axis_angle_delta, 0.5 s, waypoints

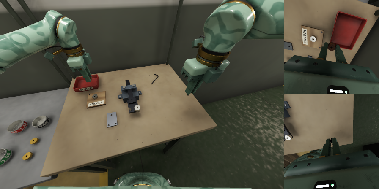R 426 -179 132, 0 0 -100, 27 -96 0, 8. L 556 271 83, -2 0 -100, 97 25 -2, 25. Base. Camera 186 0 390, 65 0 -76, 0 -100 0

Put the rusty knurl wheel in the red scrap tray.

right position: 0.0 0.0 0.0; gripper: 0.0
left position: 4.1 5.3 -1.0; rotation: 0.66 -0.75 -0.03 0.6; gripper: 1.6
base: 0.0 0.0 0.0
